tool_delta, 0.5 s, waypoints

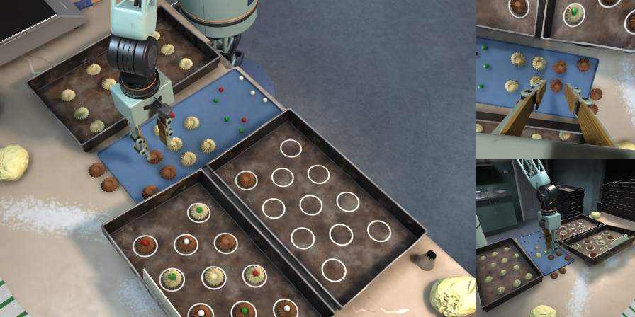R -209 1162 794, 1 100 0, -74 1 -67, 52. Base. Camera 2111, 1 84 54, 100 -1 0

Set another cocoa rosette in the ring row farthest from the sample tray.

R489507524499499500500 B500500500
